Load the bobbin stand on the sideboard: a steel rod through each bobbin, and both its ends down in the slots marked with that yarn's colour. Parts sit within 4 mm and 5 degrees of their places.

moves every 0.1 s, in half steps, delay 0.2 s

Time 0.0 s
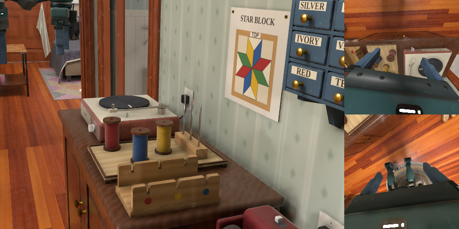C516 R404544473499600500512500401110e372502407 L419546563500600500487500599110e350507589

hold
B504499503
B513496509
B526492518
B539488526
B549485533
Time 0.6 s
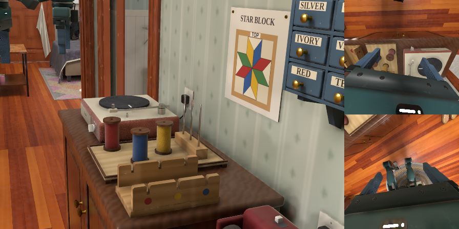C516 R409544475500600500515500401110e380502408 L422546565500600500484500599110e353507589

B555483538
B559482540
B560482541
B557484539
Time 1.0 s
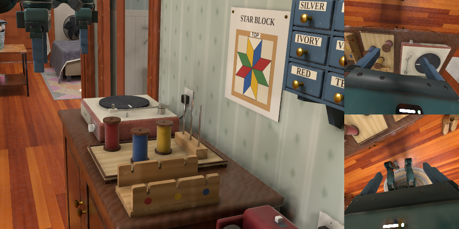C516 R434544483500600500526500403110e412502413 L437546574500600500473500596110e366507590

B551485535
B542487529
B531490522
B518495513
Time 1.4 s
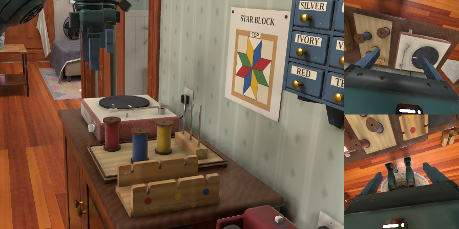C516 R457544495499600500536500407110e443502422 L450546585500600500463500593110e377507593

hold
hold
hold
hold
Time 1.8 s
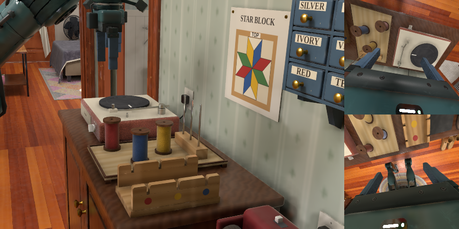C516 R461544497499600500538500407110e449502425 L452546588500600500461500592110e380507594

hold
hold
hold
L501500498
L506502494497500498500
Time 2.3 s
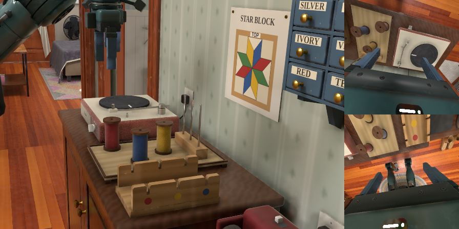C516 R461544497499600500538500407110e448502425 L452546587500600500461500592110e380507594

L514506485494500494500
L523510474489500491500
L530514464486502489500e504504500
L536514454482502484500e504504500
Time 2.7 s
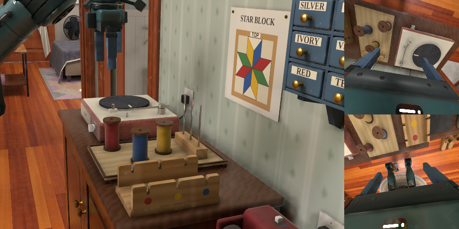C516 R461544497499600500538500407110e449502425 L455547584503600495461506592110e380508595

L542514441478500482500e507510504
L548512431472498480500e510514506
L553508423467496477500e511514505
L555504416463494477500e511516505
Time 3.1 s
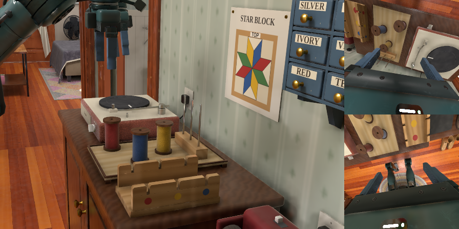C516 R461544497500600500538500407110e449502425 L464550572516597479463525590110e382510595

L556496407457492475500e510518506
L556488403451488476500e512520507
L553478404447484479500e512522507
L554468406443482481500e514524509
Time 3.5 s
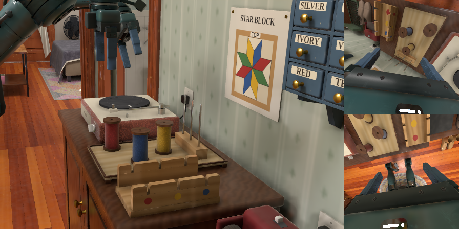C516 R461544497499600500538500407110e449502425 L476550552533582453465557574110e385514596

L553460413440478483500e515524507
L551452423436474486500e512526507
L548448438434470489500e512526507
L548446454432466495500
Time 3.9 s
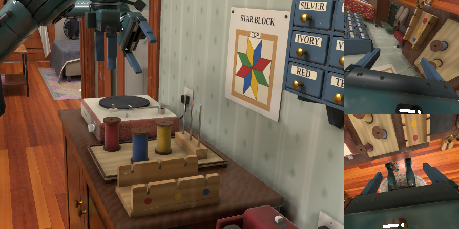C516 R461544497499600500538500407110e449502425 L487542533551551430464586536110e388519597

L549450471432464500500
L547458489431462504500
L543466506433458510500
L539478520435458513500
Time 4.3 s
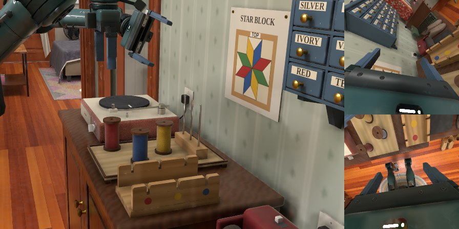C516 R461544497499600500538500407110e449502425 L497532526570515430461590480110e392525598

L535494531438458516500
L533514542442456520500e512530503
L525526546446456523500
L517540551451456526500
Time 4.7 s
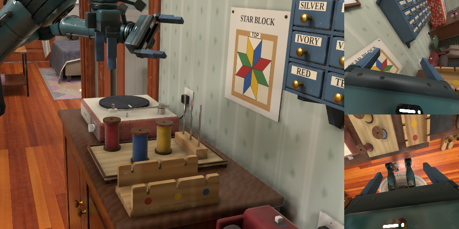C516 R461544497499600500538500407110e449502425 L505530532589498454466564431110e394531599

L508550552455458526500e508526503
L501558548460460527500e507530504
L495564546464462527500e509528501
L486566541469464527500e507522500
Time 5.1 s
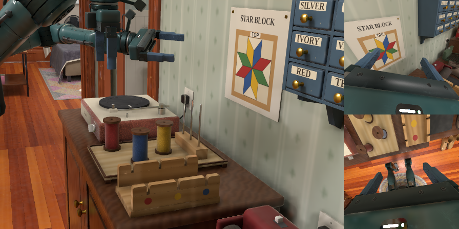C516 R461544497499600500538500407110e449502425 L507541543598507483482530406110e396537600

L480566535474466526500e503520502
L478562531478470524500e504518500
L475558525481474523500e506516499
L475550522484476521500e506516499
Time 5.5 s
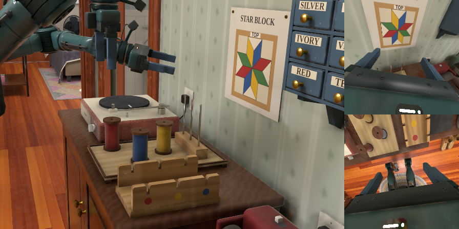C516 R461544497499600500538500407110e449502425 L503555551597525505503509400110e397542600

L476542516489480517500
L480536513491484514500
L483526508494490513500
L488516504496494510500
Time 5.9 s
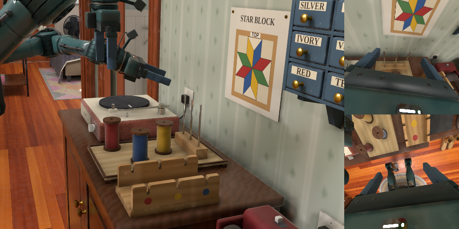C516 R461544497499600500538500407110e449502425 L498564555591538517518501402110e397544600

L493508503498496503500
hold
hold
hold
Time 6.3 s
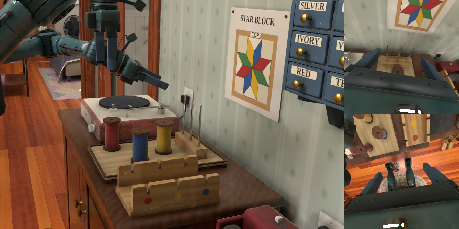C516 R461544497499600500538500407110e449502425 L496567556589542519521500402110e397545600

R505506496502504501460 L509506494500500500460
R511514490504508505460 L521514485500500500460
R519526481506514509460 L536528473500500500460
R528534475507520511468 L548538464500500500460
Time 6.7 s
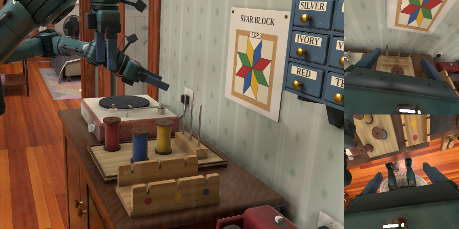C516 R462545496498600501535502406100e449503423 L498568554589542519521500402100e399545599

R534542469509526515500 L558546461500500500460
R537548467511530516500 L561548463500500500460
R538548465513530517500 L554542475500500500460
R538548465511530516500e506538452 L542534486500500500460
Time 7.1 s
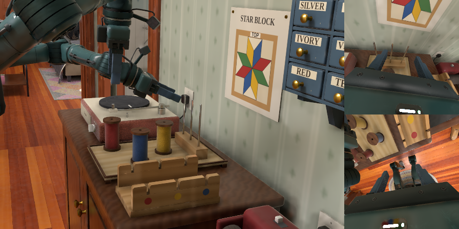C516 R469554490489599510517511402068e453511414 L510578546588543519521500402064e409550589

R537546467511528516500e503536457 L528524496
R535544470509528515500e503536462 L517512499
R530536474509524513500e503530469 L508504503
R522528481506516509500
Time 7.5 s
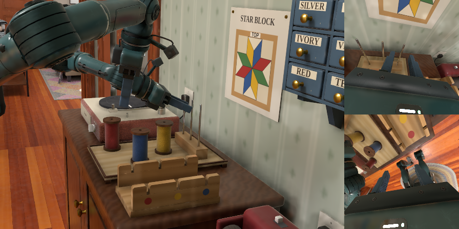C516 R477564483480596521493520402068e454519405 L517583544588543519521500402028e413554584

R512514489504508505500
hold
R502500501
hold
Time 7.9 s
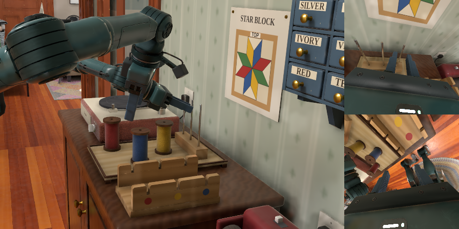C516 R480568480478594526484523404068e454522401 L517583545588543519521500402024e413554584

hold
L504500500
L512502500
L519504503
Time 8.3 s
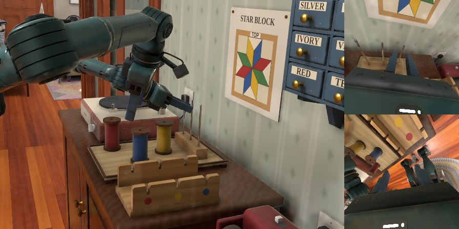C516 R480568480478594526485523404068e454522401 L518583545588542519521500402024e413554583

L526504504501500498500
L530504505
L532504506
L527502505
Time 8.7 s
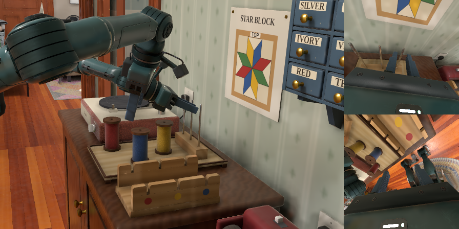C516 R480568480478594526485523404068e454522401 L523584545589542519521500402024e415555580

L521500504500500500476
L512500503
L506500501
L503500502
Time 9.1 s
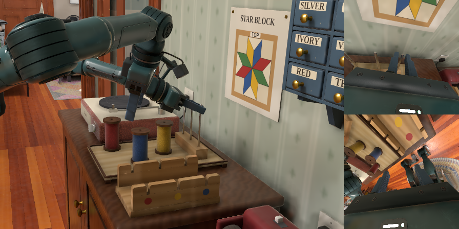C516 R480568480478594526485523404068e454522401 L527584546589542519521500402009e417555577

L502500501
R500500500
hold
R500500500500502500500
R500502504501504503500 L500492500
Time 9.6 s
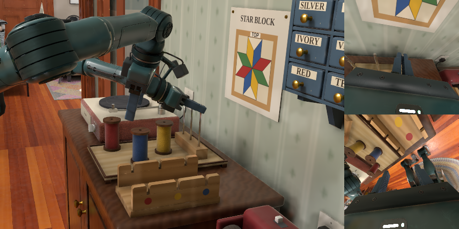C516 R480568480478594526485523404068e454522401 L528584546589542519521500402005e417555577

R498504511504508505500 L500480500498500499500
R497510519506516509500 L500462500
R496512526509522513500 L497446498497500498500
R496516533509526515500 L492432495490502494500
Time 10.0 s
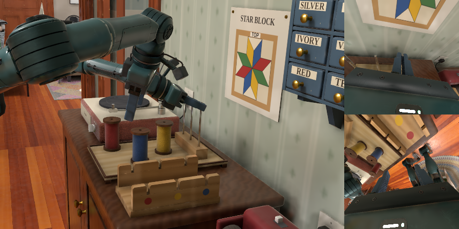C516 R480569482476592530477525406068e454523401 L528580547589542519521500402005e417553577

R497518538511530516500 L485422493482502491500
R496518540513530517500 L475420498474500488500
R497516538513530517500 L465426504470500488500
R497516538513532517500e502508497 L454444516466500486500
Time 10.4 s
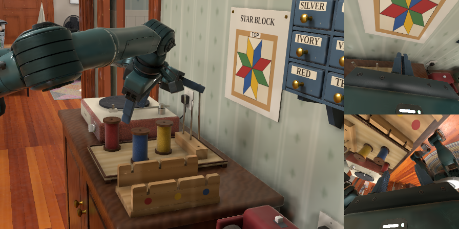C516 R479573490473586543455528415068e456526402 L524564545591539514520486403005e414548582

R497518538513532517500 L444462529467502484500
R497516538513530517500 L436482542467502484500
R498518537513530517500 L430496551466502483500
R498516537511532516500 L428502554465500485500
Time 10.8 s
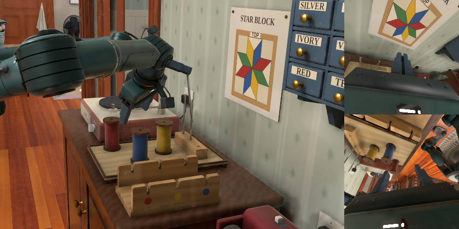C516 R479576498474578557433528431068e457529402 L513555551595531504517461410005e403550595

R498516537511532516500 L427502556466500486500
R500516538514530516500 L427502556467502484500
R500518538514530516500 L431504553469502485500
R498518537513530517500 L442504544474500488500
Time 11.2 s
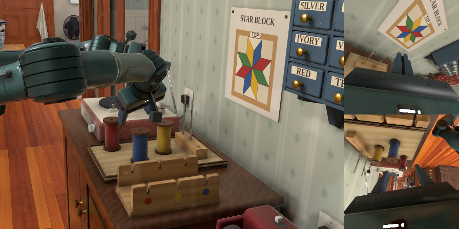C516 R479580507480570569416524451068e458531402 L497555563598521497511438423005e385559609

R499516535513530517500e504500509 L456502532479500492500
R501520532513530517500 L477502518487500494500
R504522528511532516500 L489500510
R502528523511532516500 L498500503498500499500
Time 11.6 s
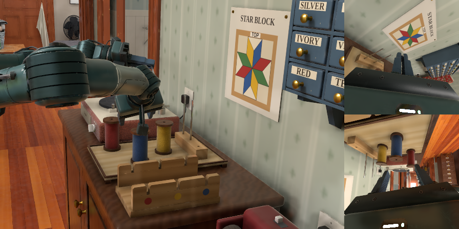C516 R479584514488561579405516474068e459532403 L487555571599513494506426434005e372564614

R503530518511530516500
R505534515511526516500
R504536512510522514500
R504532509506516509500
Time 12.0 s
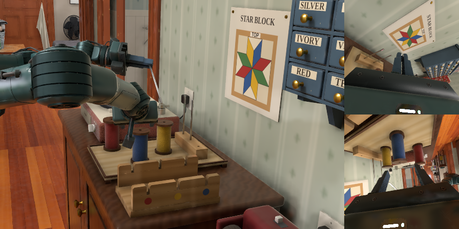C516 R480591519501552585400503499068e460534405 L487555571599513494506425434005e371564614

R500526507502510504500
R500514504
R499504502502502501500
hold
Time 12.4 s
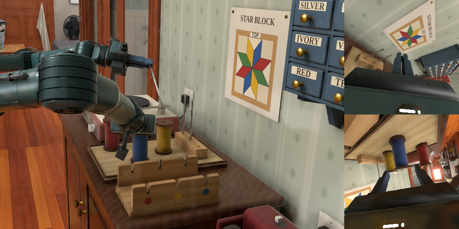C516 R480596520505550586400500505068e462536407 L487556571599513494506425434005e371564614

R501500498500500500500
R502500501
R500506507
R499516516
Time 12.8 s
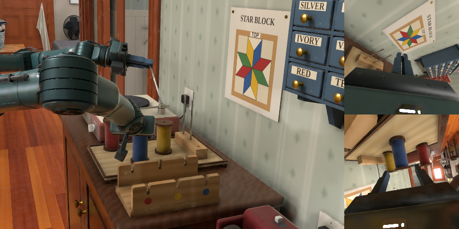C516 R480596521505550586400500506068e462536407 L487555571599513494506425434005e371564614

R502530527
R502542539500498500500
R503544544
R501542543
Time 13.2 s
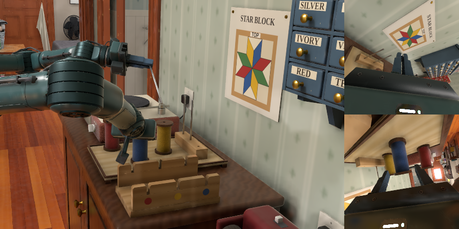C516 R480602526504550586400500505068e465540413 L487555571599513494506425434005e372564614

R500530538
R500518531500500500460
R502510520500500500460
R501506510500500500460
